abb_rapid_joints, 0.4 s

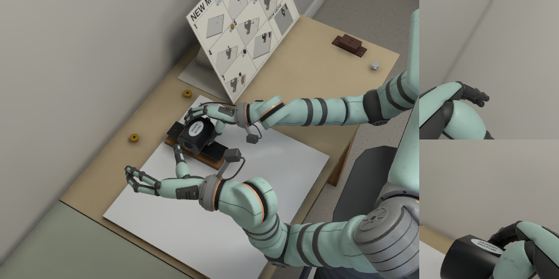R joints 28 12 -29 95 0 -44 70, 583 -16 93, 48 46 -75, 86 -7 50, 61, tips 11 0 104, 17 73 105, 3 74 105. L joints 44 -2 29 142 39 -110 104, 513 284 416, 84 -52 -17, -53 -85 -1, 81, tips 13 10 103, 18 -89 104, 3 -89 105. Torso joints 224. Base. Camera 152 782 1336, 26 -52 -82, -90 -44 0
T_ROB_R: MoveAbsJ [28.4,11.8,-29.3,95.2,0.0,-43.5,70.2], vmax, fine, tool0;
T_ROB_R: g_MoveTo 60.9;
T_ROB_R: Set_thumb [10.9,-0.1,104.4];
T_ROB_R: Set_index [16.8,73.2,105.3];
T_ROB_R: Set_middle [2.7,73.7,105.3];
T_ROB_L: MoveAbsJ [44.1,-1.8,28.7,141.6,38.9,-109.8,104.3], vmax, fine, tool0;
T_ROB_L: g_MoveTo 80.6;
T_ROB_L: Set_thumb [12.7,10.3,103.3];
T_ROB_L: Set_index [17.8,-89.0,104.3];
T_ROB_L: Set_middle [3.4,-89.5,105.3];
Set_torso [223.8];
Set_base [0.0,0.0,0.0];

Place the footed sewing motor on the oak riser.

T_ROB_R: MoveAbsJ [27.9,12.2,-29.0,93.8,-0.4,-38.6,70.6], vmax, fine, tool0;
T_ROB_R: g_MoveTo 45.9;
T_ROB_R: Set_thumb [15.7,46.0,94.6];
T_ROB_R: Set_index [17.5,45.2,100.1];
T_ROB_R: Set_middle [4.2,59.4,102.1];
T_ROB_L: MoveAbsJ [44.1,-1.9,28.7,141.7,38.9,-109.9,104.3], vmax, fine, tool0;
